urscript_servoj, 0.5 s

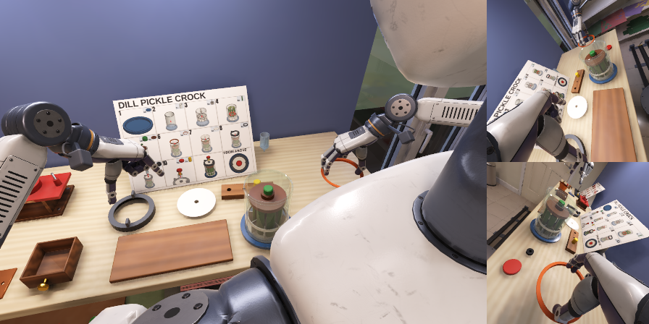R joints 70 81 -81 117 106 -51 -36, 433 -282 107, -3 3 -100, 45 89 1, 75, tips 16 5 124, 24 96 124, 6 93 125, -10 40 66, -21 39 60. L joints 52 62 -33 109 99 -83 -28, 487 264 217, 1 0 -100, -38 92 0, 71, tips 16 12 123, 15 -105 124, 6 -44 74, -10 -40 66, -21 -39 60. Torso joints 744. Base. Camera 2 203 621, 72 -29 -63, -39 -92 -2
servoj([1.2303, 1.4221, -1.4056, 2.0496, 1.8483, -0.8926, -0.6254]) # right
rq_move(56) # right
set_thumb([0.016, 0.005, 0.124]) # right
set_index([0.024, 0.096, 0.124]) # right
set_middle([0.006, 0.093, 0.125]) # right
set_ring([-0.010, 0.040, 0.066]) # right
set_little([-0.021, 0.039, 0.060]) # right
servoj([0.9150, 1.0843, -0.5831, 1.8969, 1.7198, -1.4526, -0.4968]) # left
rq_move(65) # left
set_thumb([0.016, 0.012, 0.123]) # left
set_index([0.015, -0.105, 0.124]) # left
set_middle([0.006, -0.044, 0.074]) # left
set_ring([-0.010, -0.040, 0.066]) # left
set_little([-0.021, -0.039, 0.060]) # left
set_torso([0.744])
set_base([0.000, 0.000, 0.0000])

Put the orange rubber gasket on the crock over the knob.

servoj([1.4512, 1.2483, -1.3581, 2.1710, 1.8131, -1.0299, -0.2020]) # right
rq_move(0) # right
set_thumb([0.018, -0.012, 0.121]) # right
set_index([0.025, 0.096, 0.125]) # right
set_middle([0.006, 0.111, 0.123]) # right
servoj([0.9191, 1.0835, -0.5823, 1.8949, 1.7218, -1.4561, -0.4961]) # left
rq_move(66) # left
set_index([0.016, -0.106, 0.124]) # left
set_middle([0.006, -0.043, 0.074]) # left
set_torso([0.742])
set_base([0.000, 0.000, 0.0001])
